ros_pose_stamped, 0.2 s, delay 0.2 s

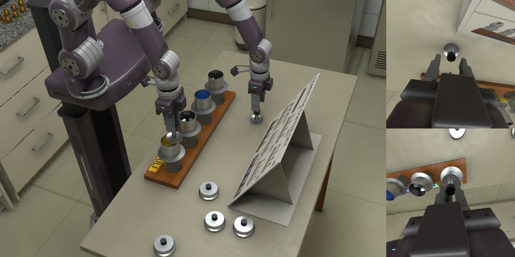R 347 -183 213, 0 0 -100, -1 -100 0, 23. L 506 161 79, -1 0 -100, 0 -100 0, 48. Base. Camera 892 -1071 1137, -35 65 -67, 91 42 -7
right_pose: {position: {x: 0.3471, y: -0.1828, z: 0.2134}, orientation: {x: 1.000, y: -0.003, z: -0.001, w: 0.000}}
right_gripper: {position: 0.0232}
left_pose: {position: {x: 0.5065, y: 0.1612, z: 0.0789}, orientation: {x: 1.000, y: -0.002, z: -0.004, w: 0.001}}
left_gripper: {position: 0.0476}
base: {forward: 0.0000, left: 0.0000, turn_left: 0.000}

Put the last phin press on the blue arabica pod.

right_pose: {position: {x: 0.3479, y: -0.1835, z: 0.2135}, orientation: {x: 1.000, y: -0.003, z: -0.001, w: 0.000}}
right_gripper: {position: 0.0113}
left_pose: {position: {x: 0.5064, y: 0.1598, z: 0.0788}, orientation: {x: 1.000, y: -0.002, z: -0.004, w: 0.000}}
base: {forward: 0.0000, left: -0.0001, turn_left: 0.000}
